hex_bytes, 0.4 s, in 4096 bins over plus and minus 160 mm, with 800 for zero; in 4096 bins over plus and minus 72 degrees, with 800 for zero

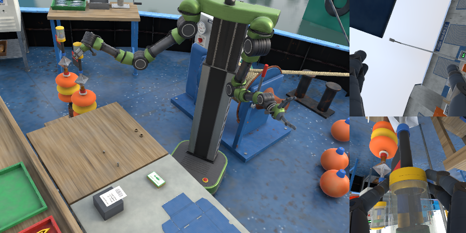R -554 1025 1855, -59 78 20, -35 -2 -94, 50, tips 0 -34 145, 12 35 147, -12 33 146. L 686 880 1193, 25 -59 -77, 18 81 -56, 126, tips 0 75 145, 12 -74 147, -12 -74 147. Base. Camera 2178, 6 63 78, 100 -10 0

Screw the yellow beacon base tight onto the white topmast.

8047FC7FD8307F683A8B98007488128008AE81180088B8118037FE7FF800800800000800800800800800800800800800800800800
